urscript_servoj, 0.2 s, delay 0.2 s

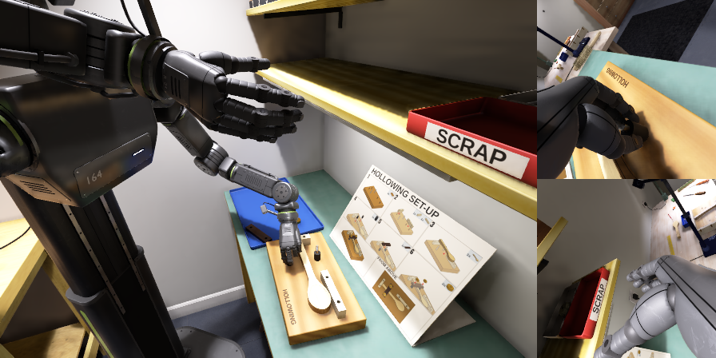R joints 143 40 -120 134 -133 69 22, 515 -80 646, 74 65 -16, 59 -75 -30, 81, tips 13 -10 103, 18 89 104, 3 90 105, -11 90 102, -24 88 86. L joints 1 30 -16 89 65 -61 -76, 415 206 69, 11 -1 -99, -27 96 -4, 11, tips 12 -25 105, 20 -49 106, 5 -49 105, -9 -36 47, -18 -35 43. Torso joints 920. Base. Camera 619 -371 703, -34 80 -49, 93 35 -8
servoj([2.4882, 0.7008, -2.0989, 2.3353, -2.3298, 1.2007, 0.3886]) # right
rq_move(0) # right
set_thumb([0.013, -0.010, 0.103]) # right
set_index([0.018, 0.089, 0.104]) # right
set_middle([0.003, 0.090, 0.105]) # right
set_ring([-0.011, 0.090, 0.102]) # right
set_little([-0.024, 0.088, 0.086]) # right
servoj([0.0098, 0.5177, -0.2735, 1.5451, 1.1408, -1.0703, -1.3194]) # left
rq_move(219) # left
set_thumb([0.012, -0.025, 0.105]) # left
set_index([0.020, -0.049, 0.106]) # left
set_middle([0.005, -0.049, 0.105]) # left
set_ring([-0.009, -0.036, 0.047]) # left
set_little([-0.018, -0.035, 0.043]) # left
set_torso([0.920])
set_base([0.000, 0.000, 0.0000])

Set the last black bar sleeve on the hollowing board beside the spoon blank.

servoj([2.4874, 0.7000, -2.0991, 2.3334, -2.3300, 1.1997, 0.3881]) # right
servoj([0.0133, 0.5123, -0.2773, 1.5271, 1.1416, -1.0623, -1.3318]) # left
rq_move(255) # left
set_thumb([0.013, -0.038, 0.101]) # left
set_index([0.018, -0.040, 0.102]) # left
set_middle([0.005, -0.044, 0.102]) # left
set_base([0.000, 0.000, 0.0002])
